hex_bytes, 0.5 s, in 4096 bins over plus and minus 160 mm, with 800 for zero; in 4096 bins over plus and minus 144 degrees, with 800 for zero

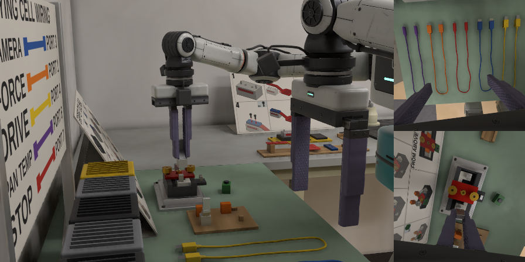R -43 291 1088, 0 100 -1, 96 0 29, 15. L 176 239 627, 0 100 0, -24 0 97, 128. Base. Camera 420, 0 21 98, 100 2 0

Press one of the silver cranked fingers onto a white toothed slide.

8257EC8807FD80385AF17800800800800800800000800800800
